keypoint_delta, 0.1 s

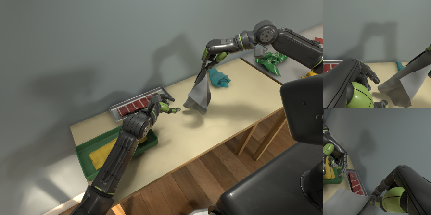R 159 444 614, -37 93 5, -91 -38 16, 0, tips 15 42 126, 17 54 126, 6 45 63, -10 43 56, -22 42 51. L 38 544 515, 80 49 34, 37 4 -93, 22, tips 15 -21 124, 15 -72 125, 6 -44 74, -10 -40 66, -21 -39 60. Base. Camera 1515, -2 74 68, 100 2 0

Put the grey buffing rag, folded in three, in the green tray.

R499500507500499493499499490t501514495i502485494m500500501r499500500l501499500 L503495503502495504506495496t500500500i500500500m500500499r500500500l501500500 B500500500
